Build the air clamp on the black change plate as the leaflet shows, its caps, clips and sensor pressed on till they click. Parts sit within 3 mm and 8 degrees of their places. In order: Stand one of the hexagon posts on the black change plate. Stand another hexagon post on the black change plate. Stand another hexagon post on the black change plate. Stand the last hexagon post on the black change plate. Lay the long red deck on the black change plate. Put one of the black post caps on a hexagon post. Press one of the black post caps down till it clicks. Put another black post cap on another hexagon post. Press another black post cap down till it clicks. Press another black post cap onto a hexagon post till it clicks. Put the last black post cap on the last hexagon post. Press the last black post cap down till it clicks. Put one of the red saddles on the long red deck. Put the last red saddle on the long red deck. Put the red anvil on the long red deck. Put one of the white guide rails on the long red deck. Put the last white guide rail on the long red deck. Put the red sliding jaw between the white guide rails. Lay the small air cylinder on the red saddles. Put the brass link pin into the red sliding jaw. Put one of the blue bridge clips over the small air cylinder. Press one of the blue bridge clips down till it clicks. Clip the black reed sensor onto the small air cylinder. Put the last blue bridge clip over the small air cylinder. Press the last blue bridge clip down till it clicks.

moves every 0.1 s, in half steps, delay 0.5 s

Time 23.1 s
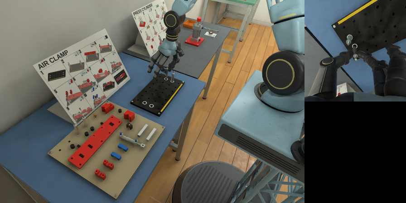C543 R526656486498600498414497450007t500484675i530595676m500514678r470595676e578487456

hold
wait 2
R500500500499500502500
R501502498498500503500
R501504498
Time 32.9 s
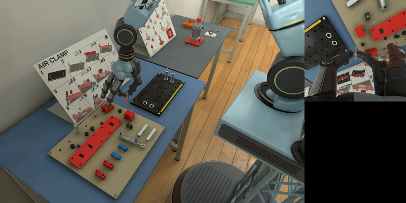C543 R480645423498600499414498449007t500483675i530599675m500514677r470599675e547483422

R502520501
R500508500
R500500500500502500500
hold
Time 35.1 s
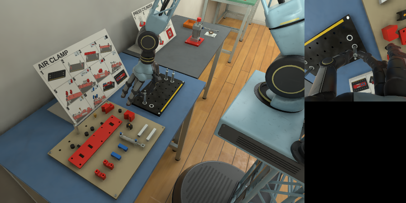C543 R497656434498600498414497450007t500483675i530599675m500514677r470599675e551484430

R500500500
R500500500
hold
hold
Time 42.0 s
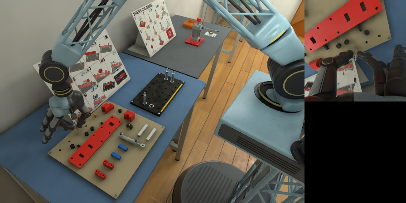C543 R427658382501600500413500451007t500483675i530613667m500514677r470613667e511510402

R609498565i500495502r500495502
R609498565500500500500i500495502r500495502
R609498565
R611498566498500499500i500496502r500496502
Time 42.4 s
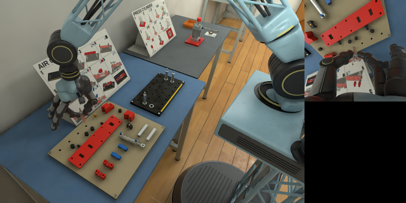C543 R441643390499600500413499451007t500484675i530604672m500514677r470604672e527494408

R609498565498500499500
R608498566
R607500563500498500500
R601512559
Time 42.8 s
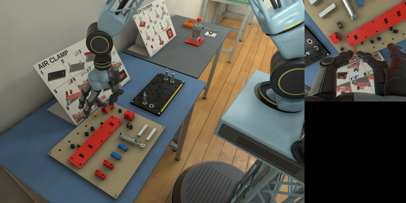C543 R462643403498600499413498450007t500484675i530598675m500514677r470598675e538485413

R586524552
R558540536
R531552518500500500500
R512546507
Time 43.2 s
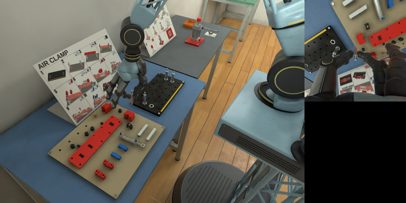C543 R485642417498600499413497450007t500484675i530594676m500514677r470594676e553477419

R503532502
R502516501
R500506500
R500502500
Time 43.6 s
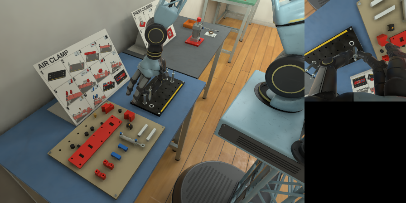C543 R504647427497600498414496449007t500484675i530594677m500514677r470594677e560476424

hold
hold
hold
hold
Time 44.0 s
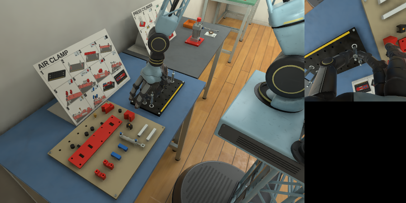C543 R505655429497600498414496450007t500484675i530594677m500514677r470594677e554480426

R500500500
R502502501
R502504501
R500506500
R500506500
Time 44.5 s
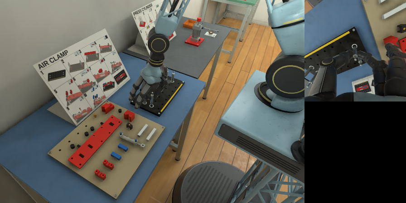C543 R505655429497600498414497450007t500484675i530594677m500514677r470594677e554480426

R501506498
R501508498
R500508500
R500508500
R500508500
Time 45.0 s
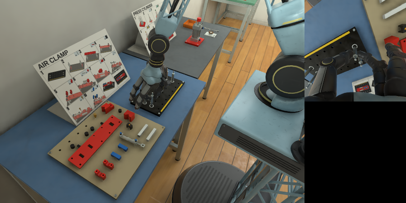C543 R505656429497600498414496450007t500484675i530594677m500514677r470594677e553480426

R500508500
R500508500
R500506500
R500500500
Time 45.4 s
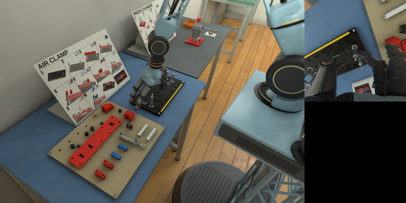C543 R505658428497600498414497450007t500484675i530594677m500514677r470594677e551482427

hold
hold
hold
hold
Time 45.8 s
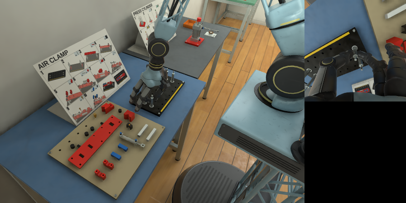C543 R505660429497600498414497450007t500484675i530594677m500514677r470594677e550482427

hold
Rm500483494
Rt500505499m500491497
Rt500480508i500499500m500512505r500499500
Rt500457510i500497501m500547507r500497501
Rt500438503i500497501m500566503r500497501
Rt500445497m500559497
Rt500459492
Rt500477493m500518495
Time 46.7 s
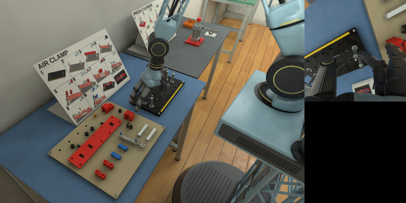C543 R505659429497600498414497450008t500483675i530594677m500515678r470594677e550482427

Rt500490496m500508497
R500498500t500494497i500498500m500504498r500498500
R500472500t500500498i500495500m500497499r500495500
R500434500t500504499i500492501m500493500r500492501
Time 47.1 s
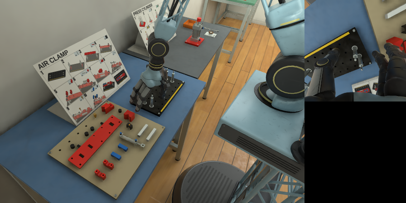C543 R505660429497600498414497450118t500431683i530592677m500573683r470592677e550483427

R496422492500490500500t500508499i500490500m500491499r500490500
R483436480498474499500t500510500i500490500m500490500r500490500
R467462468500462497500t500510500i500489500m500490500r500489500
R456482459501456498500t500508500i500490500m500490500r500490500
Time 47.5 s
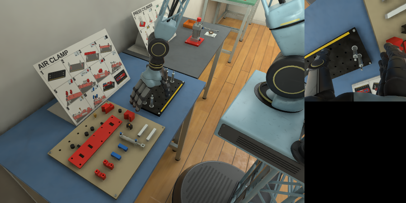C543 R505659428497600498414497450152t500410677i530590678m500590678r470590678e552481426

R453496452500454500500t500506500i500489500m500489500r500489500
R452504451498454499500t500506500i500489500m500489500r500489500
R452506451500452500500t500507500i500489500m500489500r500489500
R453506452500452500500t500508500i500489500m500489500r500489500
